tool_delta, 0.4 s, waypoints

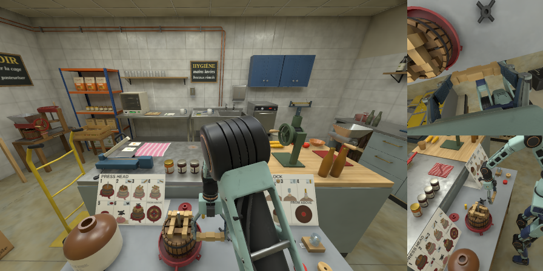R 29 621 383, 1 97 -24, 100 -1 -1, 119. Base. Camera 817, 0 37 93, 100 0 0

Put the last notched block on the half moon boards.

R509420456501499500488
